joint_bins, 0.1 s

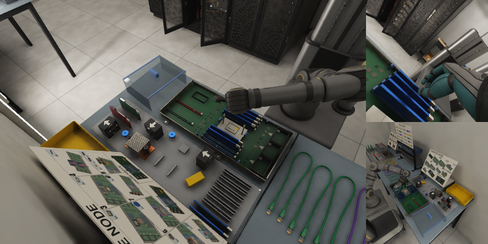R joints -38 46 -83 98 8 109 125, 300 -150 66, -19 0 -98, -98 0 19, 10, tips 13 28 105, 18 50 105, 3 50 105. Torso joints 368. Base. Camera 824 6 684, -42 -40 -81, -63 77 -5

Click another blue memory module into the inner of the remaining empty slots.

128 128 128 128 128 128 128 31 128 128 128 128 128 128 128 128 128 128 128 125 128
